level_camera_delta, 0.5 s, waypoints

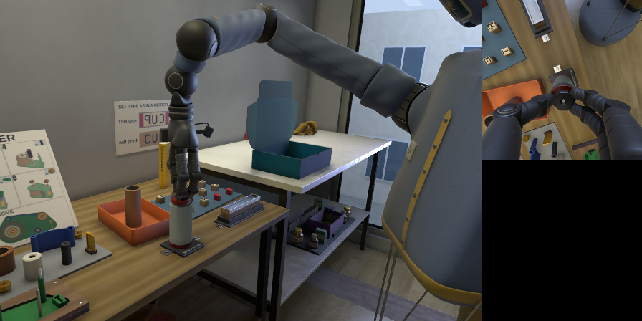R -136 280 793, 0 100 0, 49 0 -87, 25, tips 0 -23 176, 15 25 177, -15 24 177. Camera 438, 1 25 97, 100 -5 0

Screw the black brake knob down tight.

R503500499500576500485t500530485i500475490m500475490
